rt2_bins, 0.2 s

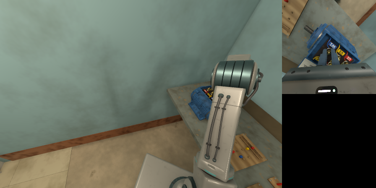R 648 -99 211, 0 0 -100, 15 99 0, 12. Base. Camera -2 181 750, 64 26 -73, 38 -92 0

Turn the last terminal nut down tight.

0 128 128 128 128 128 128 254 128 128 128
